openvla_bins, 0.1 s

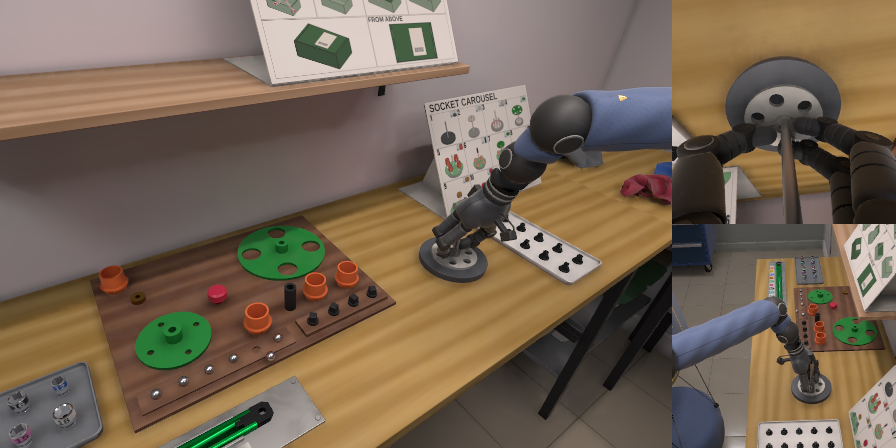R 262 52 923, -25 61 75, -91 11 -39, 9, tips 0 -20 160, 15 19 160, -15 3 158. Base. Camera 574, 6 -83 -55

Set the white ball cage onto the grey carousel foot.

128 128 128 128 128 128 26 128 127 128 128 130 128 128 130 128 128 128 128
